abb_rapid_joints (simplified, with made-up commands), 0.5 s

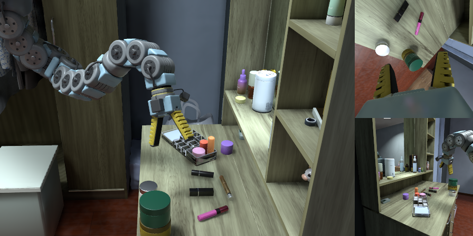R joints -56 19 36 17 23 -38 90, 799 93 206, 46 -22 -86, 88 24 41, 92. Torso joints 133. Base. Camera 1449 -599 761, -60 66 -45, 74 68 1
MoveAbsJ [-55.6,18.6,35.9,17.1,23.1,-37.5,90.2], v10, fine, tool0;
g_MoveTo 91.9;
Set_torso [132.5];
Set_base [0.0,0.0,0.0];

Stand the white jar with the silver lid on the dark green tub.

MoveAbsJ [-33.2,13.4,36.3,23.9,58.1,-36.5,73.3], v200, fine, tool0;
